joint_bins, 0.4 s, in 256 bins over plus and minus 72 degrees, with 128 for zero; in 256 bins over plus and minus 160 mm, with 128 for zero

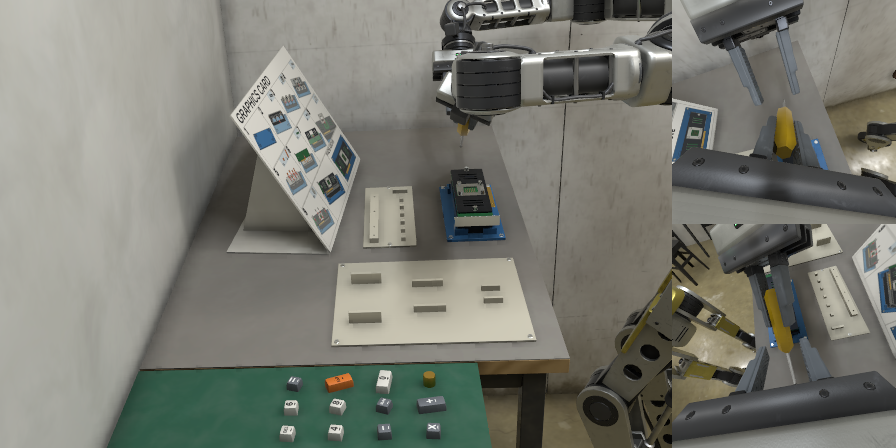R joints 83 14 -84 61 -54 80 100, 476 43 152, -37 60 -71, 85 53 0, 44. L joints 101 56 -112 121 -99 31 -20, 446 91 146, 37 -61 -70, -92 -16 -36, 22. Torso joints 431. Base. Camera -238 1463 722, 53 -71 -46, -82 -57 -7

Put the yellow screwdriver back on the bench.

124 125 125 131 125 121 131 101 128 128 128 128 128 128 128 1 128 128 128 128
